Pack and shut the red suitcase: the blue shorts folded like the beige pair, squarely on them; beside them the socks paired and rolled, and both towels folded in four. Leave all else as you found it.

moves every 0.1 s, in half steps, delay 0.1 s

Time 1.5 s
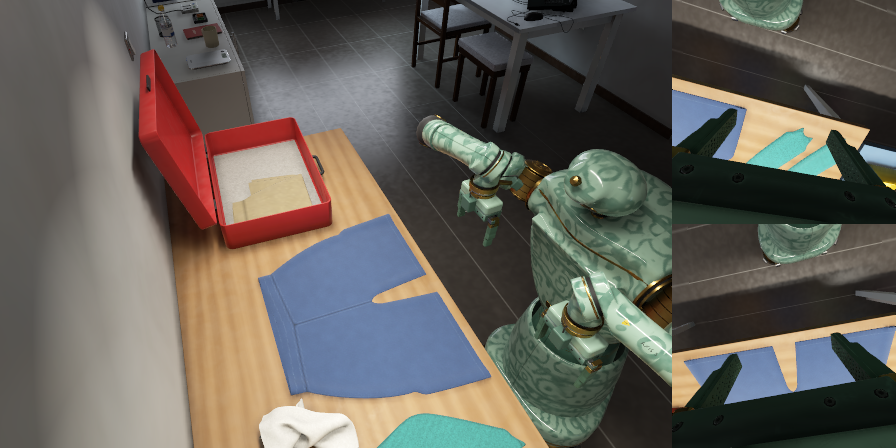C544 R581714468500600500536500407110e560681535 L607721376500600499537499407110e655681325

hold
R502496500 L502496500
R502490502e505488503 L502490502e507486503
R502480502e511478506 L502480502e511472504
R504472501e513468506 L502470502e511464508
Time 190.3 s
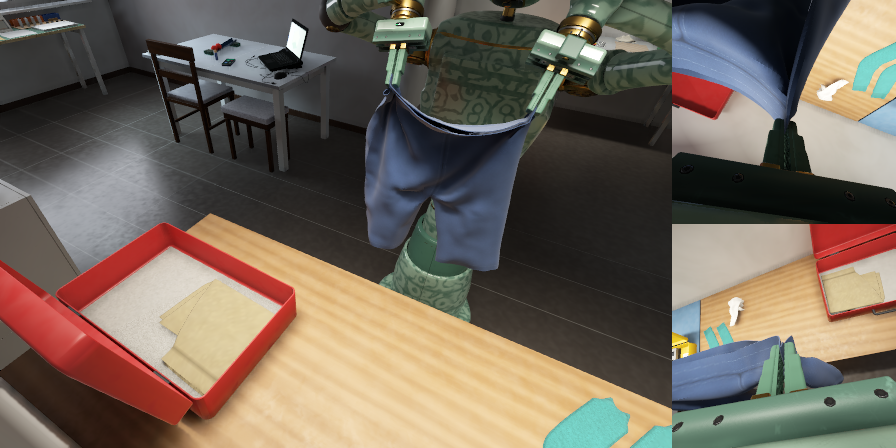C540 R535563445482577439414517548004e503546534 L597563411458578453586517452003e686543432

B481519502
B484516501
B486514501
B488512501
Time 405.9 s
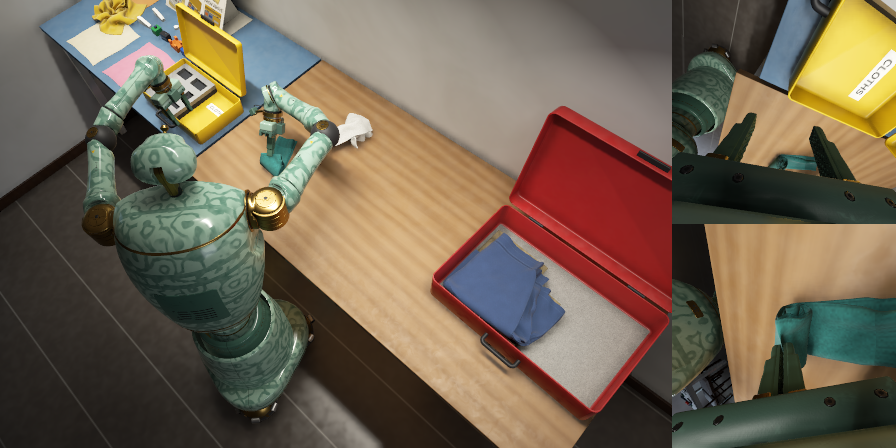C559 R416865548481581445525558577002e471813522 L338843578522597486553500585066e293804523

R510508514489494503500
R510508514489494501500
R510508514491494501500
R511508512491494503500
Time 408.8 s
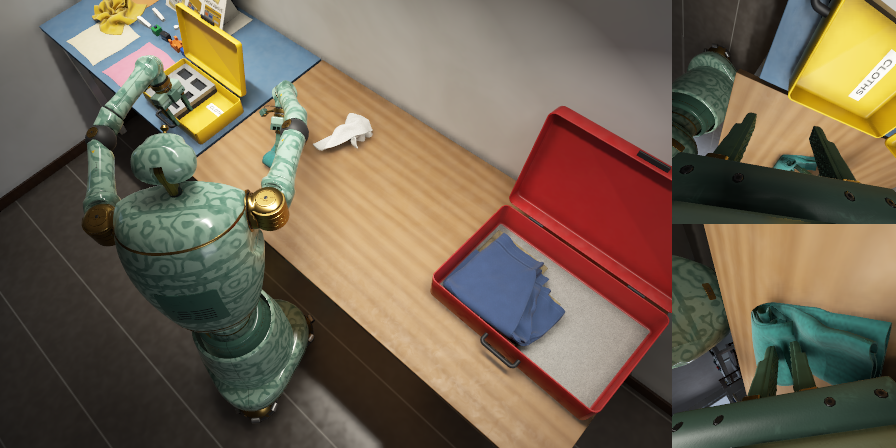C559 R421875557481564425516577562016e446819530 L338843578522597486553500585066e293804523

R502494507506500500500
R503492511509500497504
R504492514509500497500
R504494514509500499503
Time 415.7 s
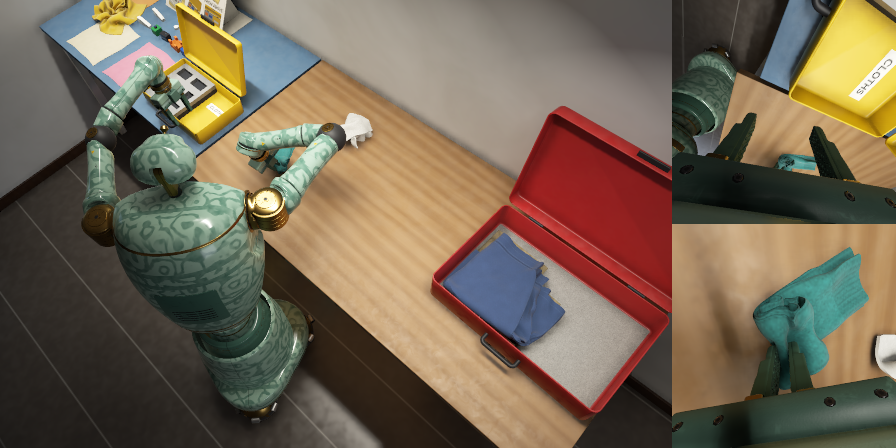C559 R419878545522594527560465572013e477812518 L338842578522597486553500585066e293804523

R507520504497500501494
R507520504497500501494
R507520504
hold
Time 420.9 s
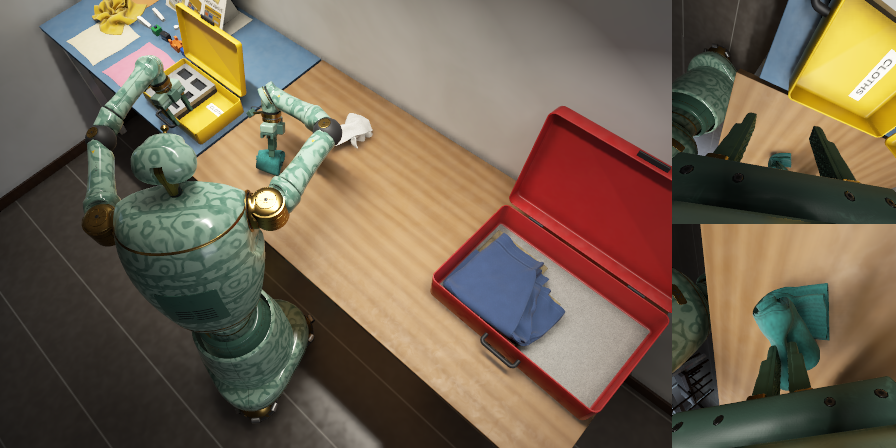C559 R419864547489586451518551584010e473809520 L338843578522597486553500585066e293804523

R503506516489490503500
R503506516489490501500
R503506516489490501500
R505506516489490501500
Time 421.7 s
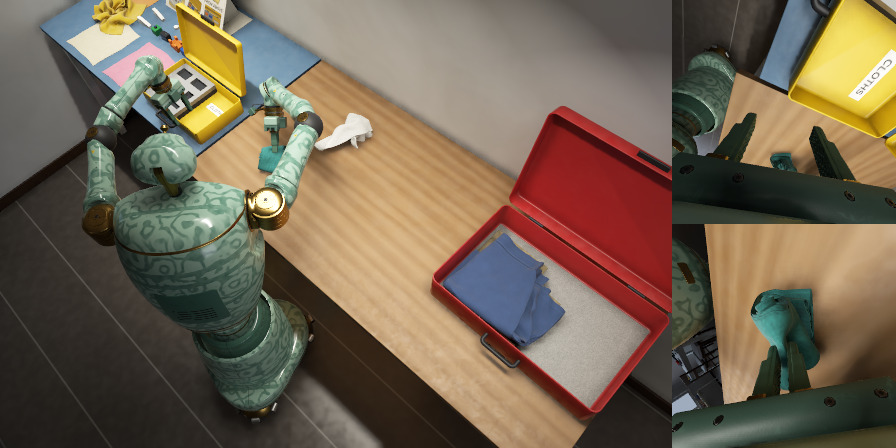C559 R420868554494577436507564576010e458809528 L338843578522597486553500585066e293804523

R503516509489494501500
R503516509490494499500
R504514508492494500500
R502512507492494500500
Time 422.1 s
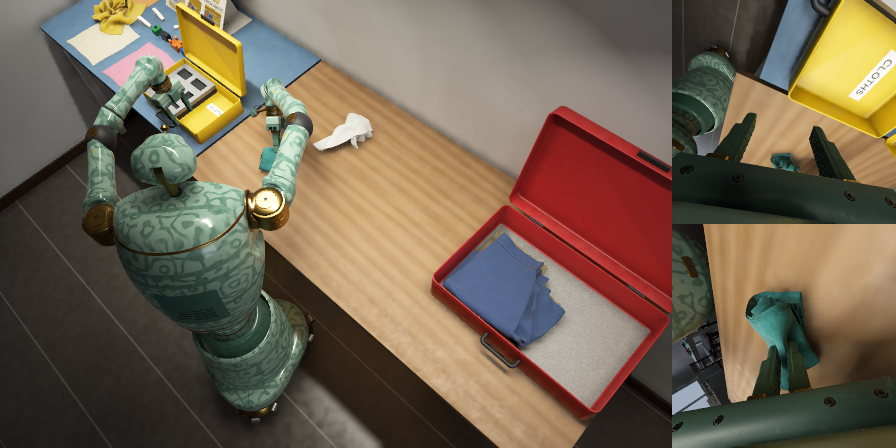C559 R420872556496572430504570571010e449812530 L338843578522597486553500585066e293804523

R501508504
hold
hold
hold
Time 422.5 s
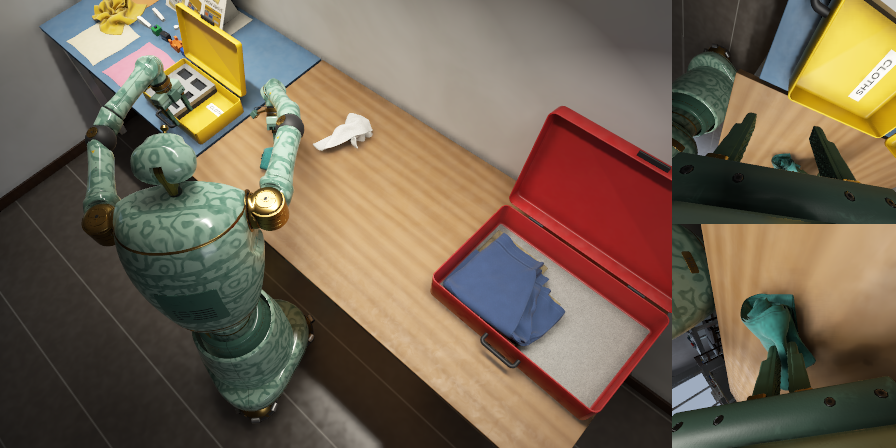C559 R420873557498569428502572569010e443814531 L338843578522597486553500585066e293804523

R501498498499500502500
hold
hold
hold
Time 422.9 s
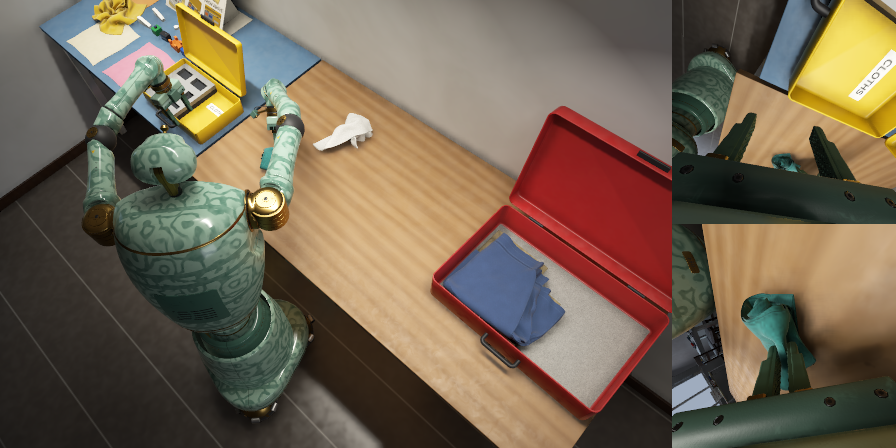C559 R421873557497569428502572569010e444814531 L338843578522597486553500585066e293804523

R494502500
R489504501
R487506502
R487506502500500500515
R491502501502500501500
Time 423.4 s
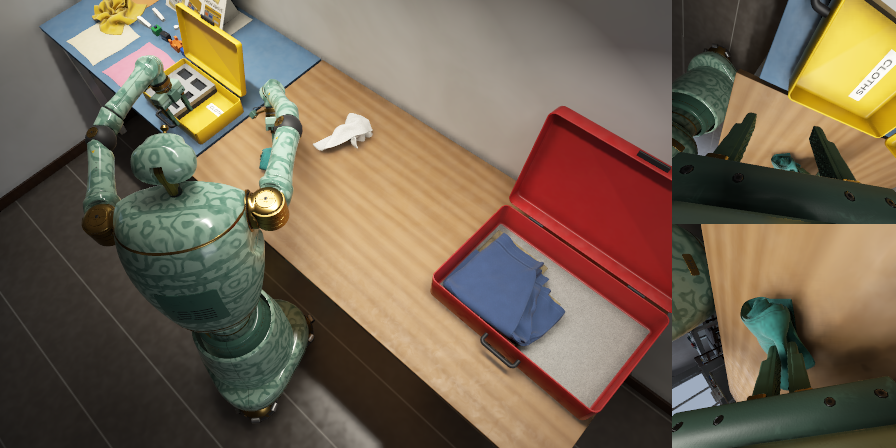C559 R419874558497569428502573569010e441815531 L338843578522597486553500585066e293804523

R498496499
R501494498503500499497
R500494500504500499504
R500494506506500500500
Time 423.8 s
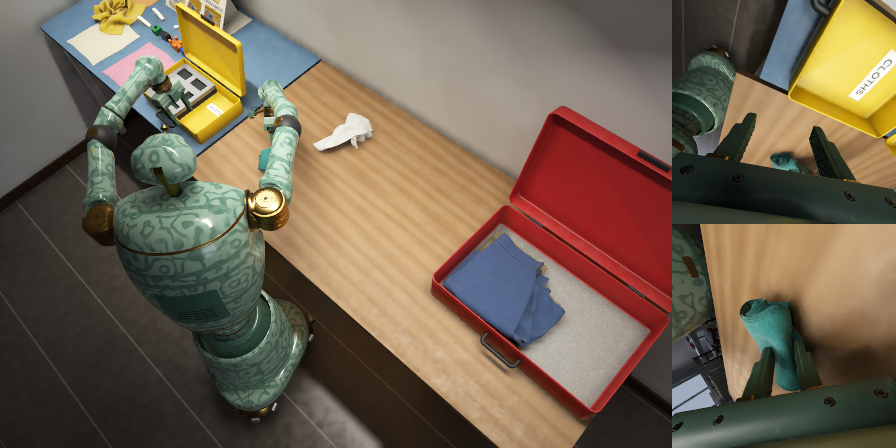C559 R418874558497570428502572570023e441815531 L338843578522597486553500585066e293804523

R500492513510500501510
R499492516511500499500
R501492517511500499504
R501492517511500499500
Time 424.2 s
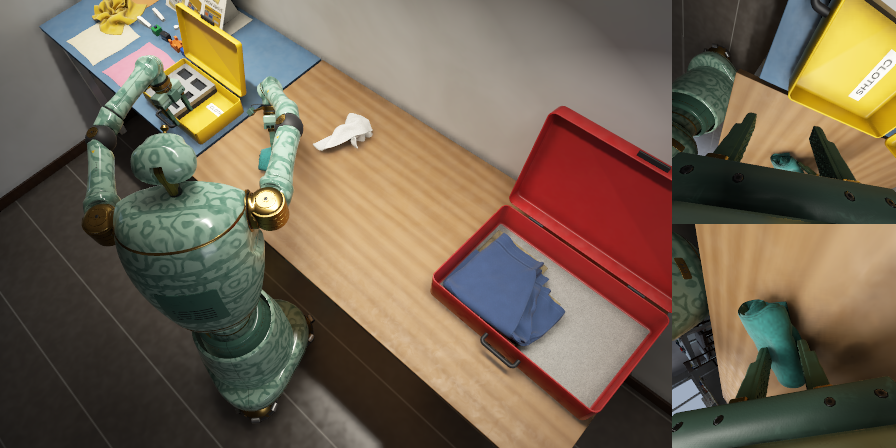C559 R418873560498574433502567574034e442813531 L338843578522597486553500585066e293804523

R502492515513500500509
R500484506517502499500
R500474500523504499510
R501468498525504500500
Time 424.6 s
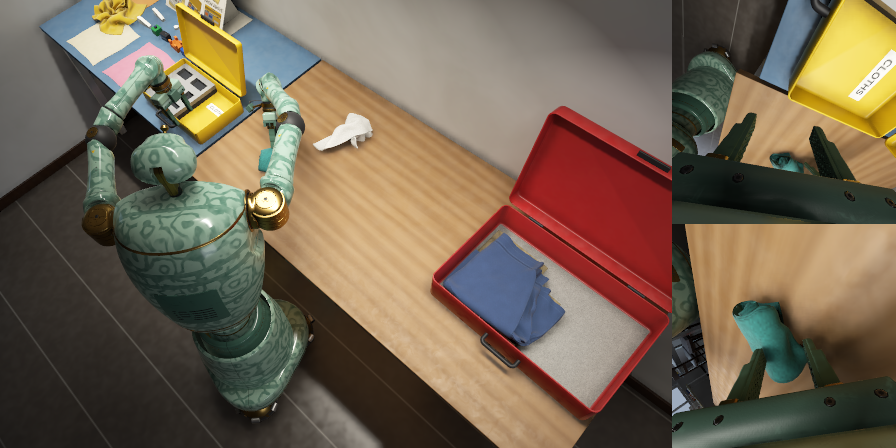C559 R418871563498580440503560580047e446810531 L338843578522597486553500585066e293804523

R499468497525502500510
R499468497525502500500
R499468496525504500509
R498476485523506499500
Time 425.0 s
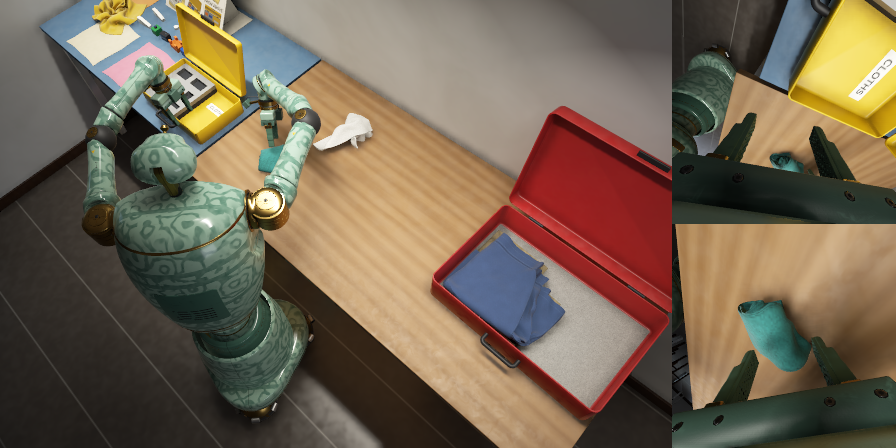C559 R418864563498590457505543590067e459804527 L338843578522597486553500585066e293804523

R498484474524508497510
R497488470524510497500
R497486470524510497509
R497486470524510497500
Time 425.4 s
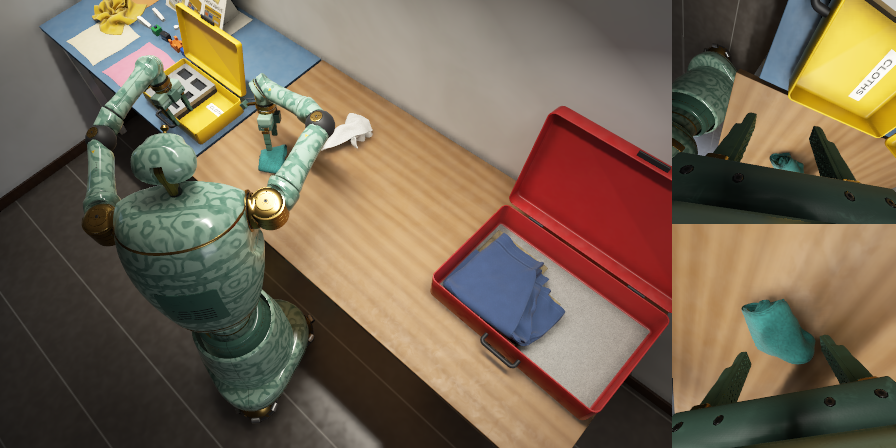C559 R418861559498597475511526596086e470802522 L338843578522597486553500585066e293804523

R497486470524508497510
R497488470524508497500
R496488472523508499500
R497492482515506500500
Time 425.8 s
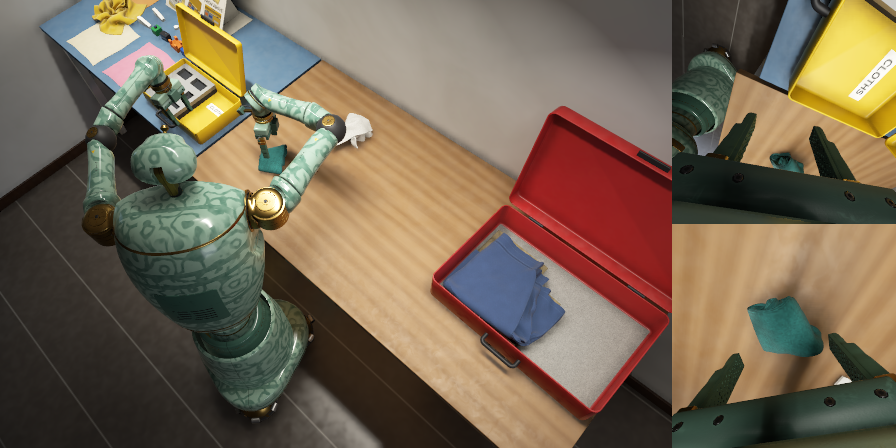C559 R417858553499600493518507598105e478802516 L338843578522597486553500585066e293804523

R500496494504502499500
hold
hold
R498520499498490499503
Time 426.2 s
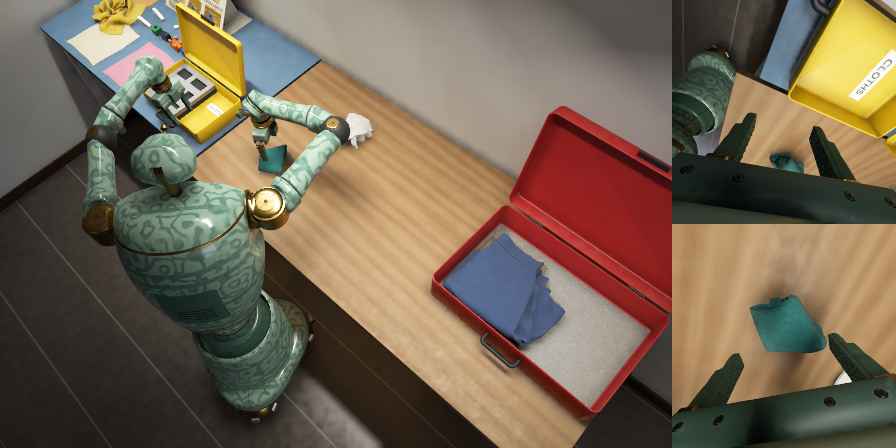C559 R417857551500600500521500598105e480802515 L338843578522597486553500585066e293804523

R493542502500480500506
R492552504500476500500
R495550503500478500500
R496542501
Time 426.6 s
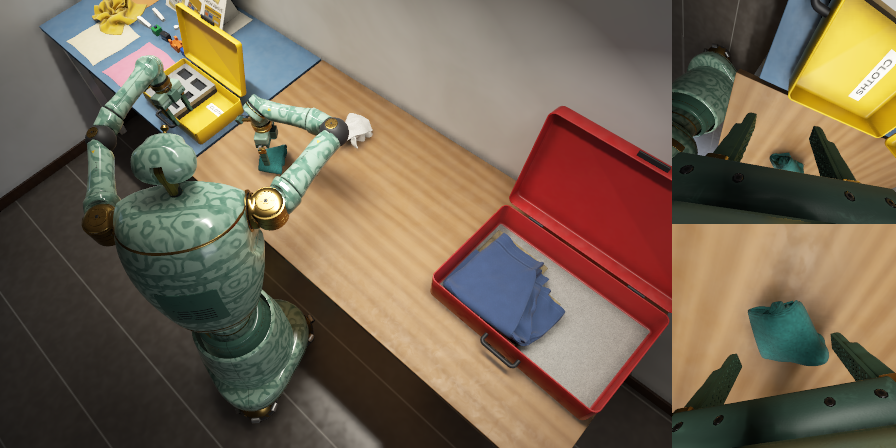C559 R416865551500600499509501600110e479805516 L338843578522597486553500585066e293804523

R498534499500496500500
R501532498
R500532500
R499532497
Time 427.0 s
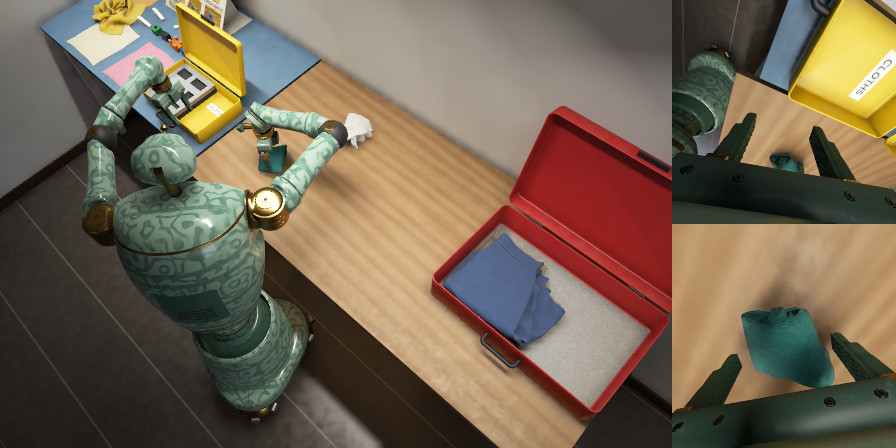C559 R416873552500600499503501600110e478809517 L338843578522597486553500585066e293804523

R499530497
R501518498
hold
hold
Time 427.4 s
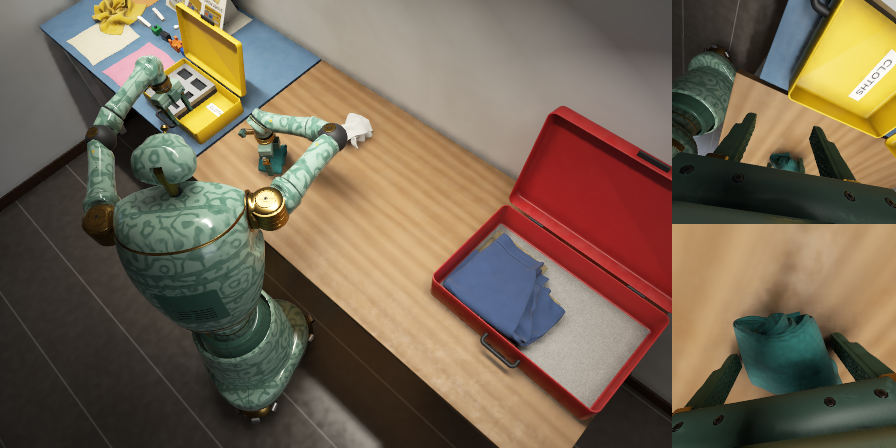C559 R416879552500600499503501600110e478812517 L338843578522597486553500585066e293804523

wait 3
R500498500
hold
hold
R501498498500500500489
hold
hold
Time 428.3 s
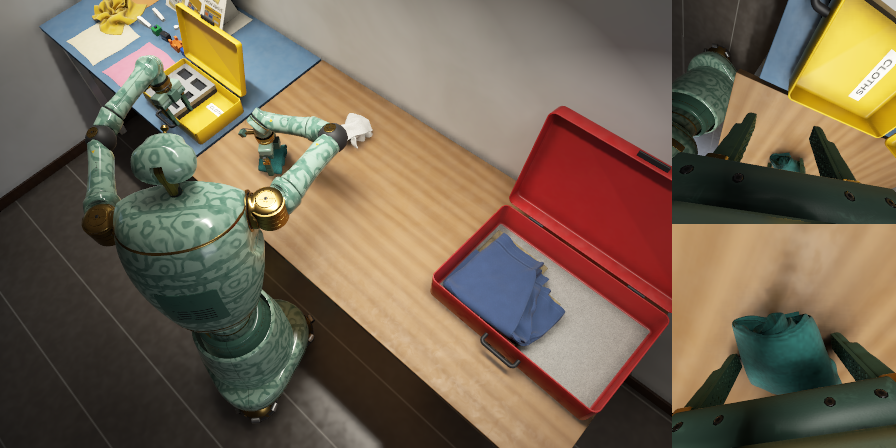C559 R416879552500600499503501600109e478812517 L338843578522597486553500585066e293804523

hold
R500500500502500501489
hold
hold
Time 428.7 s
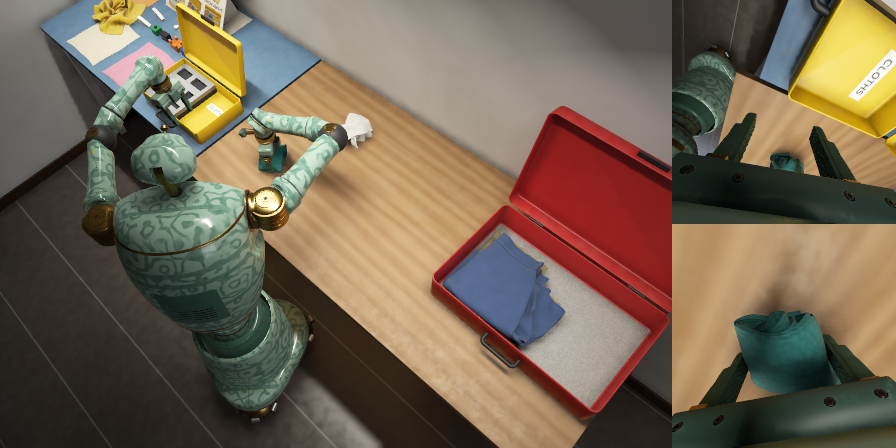C559 R416879552500600500503500600088e478812517 L338843578522597486553500585066e293804523

R499498497
R499498497500500500490
hold
R501498498500500500497
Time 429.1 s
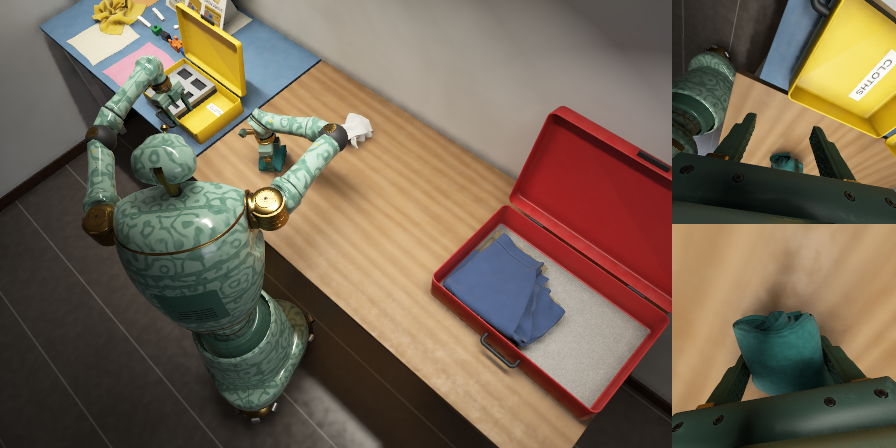C559 R416879552500600500504500600078e478812517 L338843578522597486553500585066e293804523

hold
R500500500500500500490
hold
R499500497
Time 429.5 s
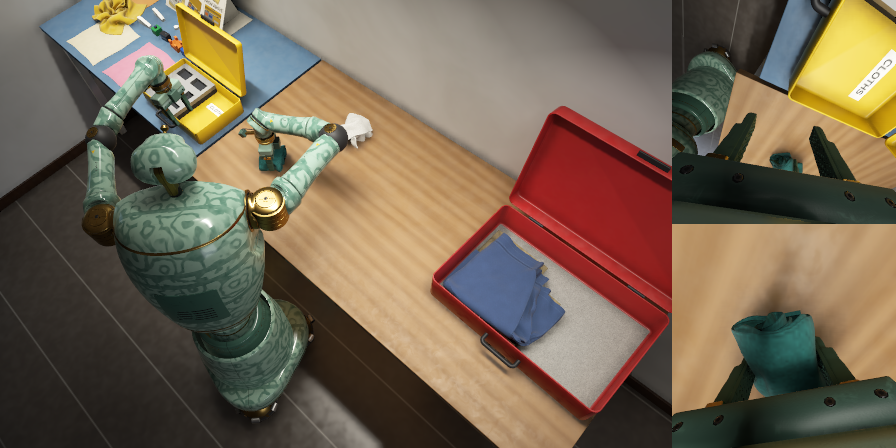C559 R416879552500600500504500600065e478812517 L338843578522597486553500585066e293804523

hold
R501498498
R500498500500500500490
hold
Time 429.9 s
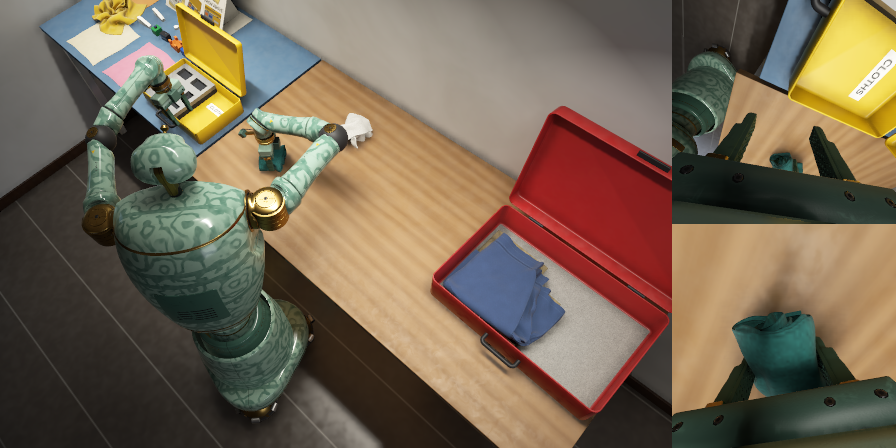C559 R416879551500600500504500600055e478812517 L338843578522597486553500585066e293804523

R501500498
hold
hold
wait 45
R500498500500500500490
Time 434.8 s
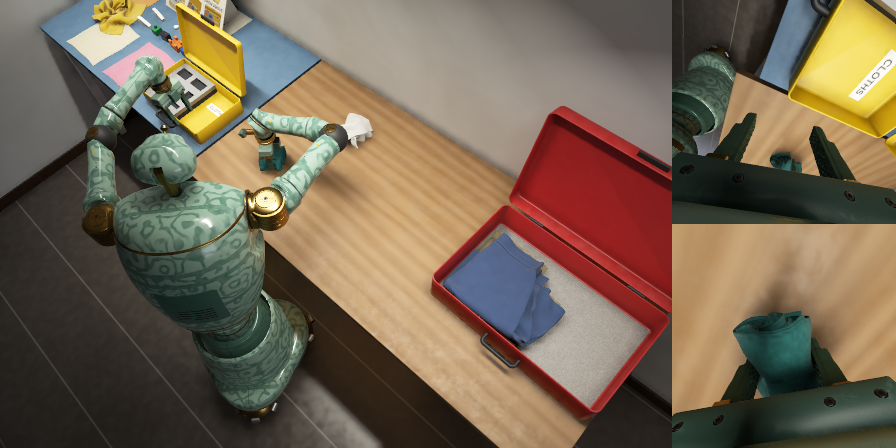C559 R416879551500600500504500600055e478812517 L338843578522597486553500585066e293804523

hold
R499498497
R499500497500500500497
hold
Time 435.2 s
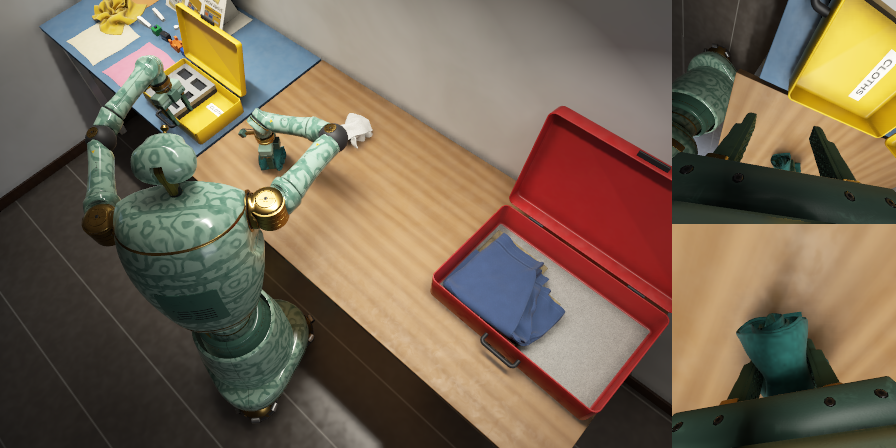C559 R416879551500600499504501600043e478812517 L338843578522597486553500585066e293804523

hold
R501500498500500500490
hold
R501498498500500500490
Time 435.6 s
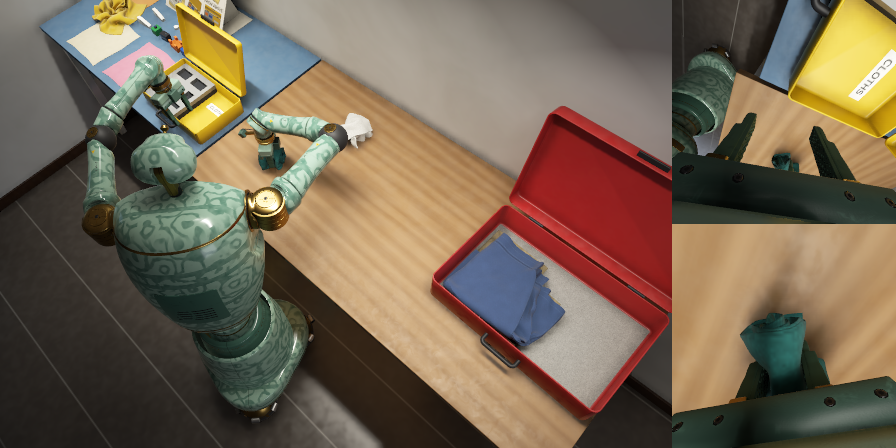C559 R416879551500600499504501600034e478812517 L338843578522597486553500585066e293804523

R500500500500500500490
R500500500500500500497
hold
R501500498500500500490
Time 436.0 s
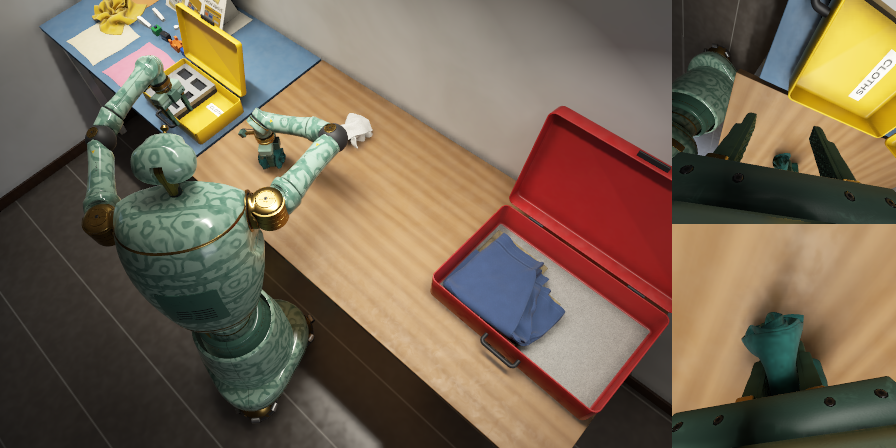C559 R416879551500600499503501600025e478812517 L338843578522597486553500585066e293804523

R501500498500500500490
R499500497500500500490
R499500497500500500490
R501500498500500500491
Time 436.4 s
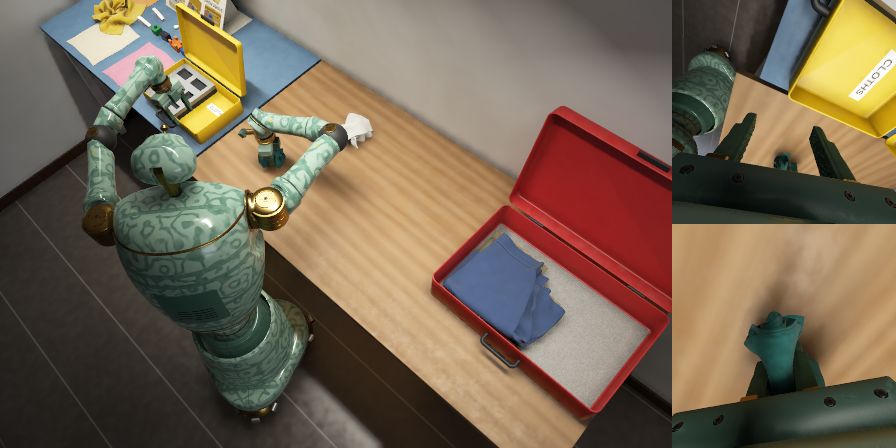C559 R416879551500600499503501600019e478812517 L338843578522597486553500585066e293804523

R501500498500500500491
R501500498500500500491
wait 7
R500486500
R500474500
R500466500
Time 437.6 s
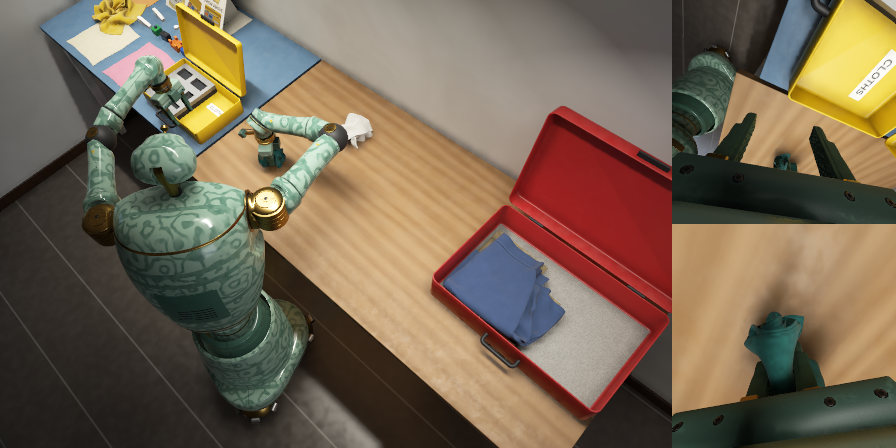C559 R416878551500600499503501600019e478812517 L338843578522597486553500585066e293804523

R500466500
R500466500
R500466500
R500466500
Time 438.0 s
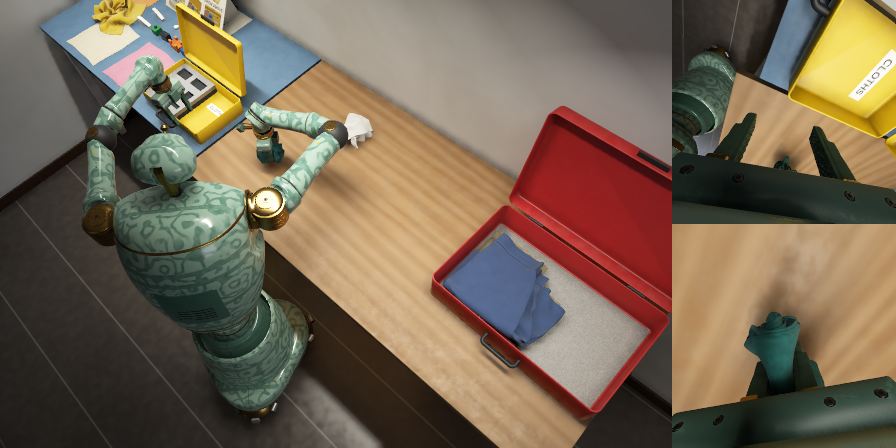C559 R416871551500600499503501600019e479808517 L338843578522597486553500585066e293804523

R500466500
R500468500
R500468500
R500466500
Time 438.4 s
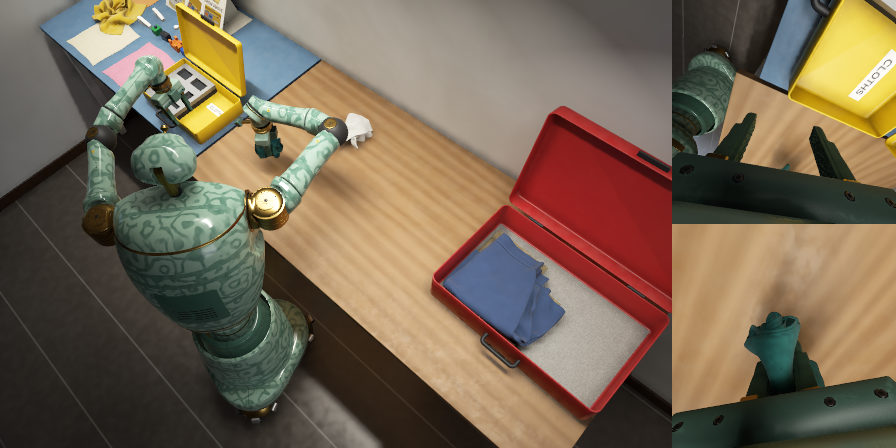C559 R416864551500600499503501600019e479804516 L338843578522597486553500585066e293804523

R499468502
R500480500
hold
hold
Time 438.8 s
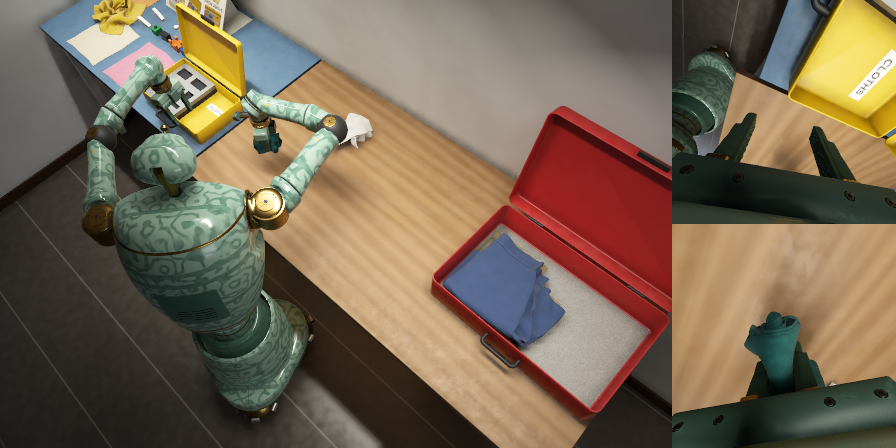C559 R416858552500600499503501600019e479801516 L338843578522597486553500585066e293804523

hold
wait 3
R502484501 L504488495
R505466504 L509478490
R505458504 L512474487
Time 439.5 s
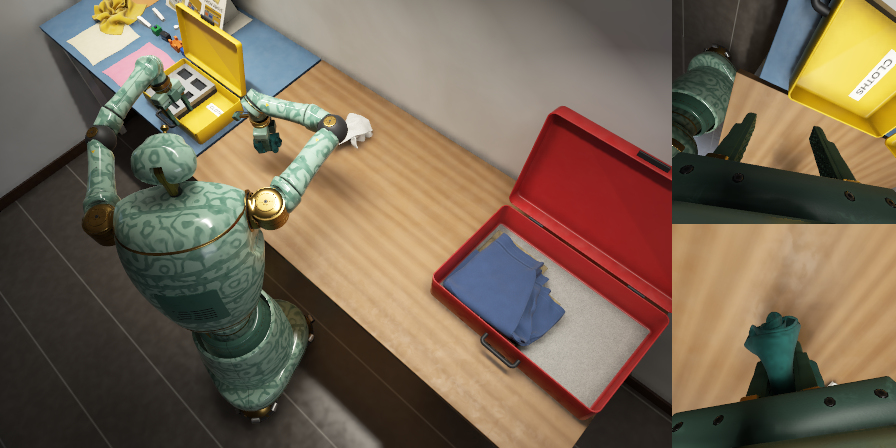C559 R416857552500600499503501600019e479801516 L339842578522597486553500585066e293803523

R505460506 L512476487
R505462506 L510476488
R506462508 L512478487500498500505
R512468521500496500500 L518484489499488497500
